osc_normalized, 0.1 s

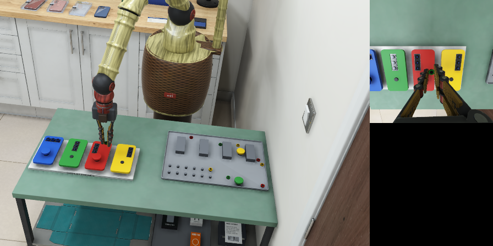R 639 -197 104, 0 1 -100, -12 99 1, 15. Base. Camera 1853 208 1220, -78 -6 -62, -14 99 9

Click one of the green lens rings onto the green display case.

[-0.002, -0.151, -0.009, 0.000, 0.001, -0.011, 1.00, 0.000, 0.000, 0.000]
